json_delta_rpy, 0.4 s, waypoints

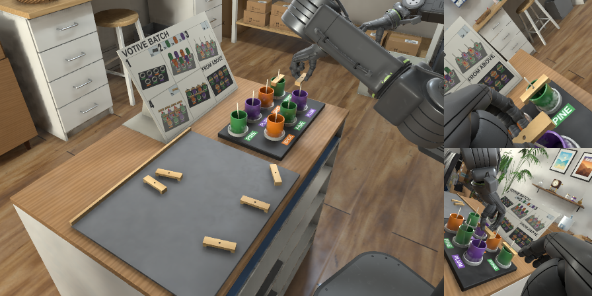R 520 -257 187, -3 44 -90, 59 73 34, 81, tips 13 -10 103, 18 89 104, 3 90 105, -11 90 102, -24 88 86. L 560 -14 137, 0 0 -100, -95 -31 0, 14, tips 13 -24 105, 20 -52 105, 5 -50 105, -9 -35 47, -18 -35 43. Base. Camera -129 807 662, 63 -46 -62, -59 -81 1

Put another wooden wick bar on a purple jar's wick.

{"right": {"position": {"x": 0.0, "y": -0.2, "z": -0.1}, "rotation": {"roll": -0.1, "pitch": 0.0, "yaw": 0.0}, "index": {"index_x": 0.1, "index_y": 0.0, "index_z": 0.0}}, "left": {"position": {"x": -1.0, "y": 0.6, "z": -32.0}, "rotation": {"roll": 0.1, "pitch": 0.0, "yaw": -0.3}, "grip": 0.00, "thumb": {"thumb_x": -1.0, "thumb_y": -9.0, "thumb_z": -2.0}, "index": {"index_x": -0.8, "index_y": 2.9, "index_z": -1.0}, "middle": {"middle_x": 0.1, "middle_y": 5.0, "middle_z": -1.9}, "ring": {"ring_x": 0.0, "ring_y": -1.0, "ring_z": -1.0}, "little": {"little_x": 0.4, "little_y": 0.0, "little_z": -0.2}}, "base": {"forward": -0.1, "left": 0.1, "turn_left": 0.0}}
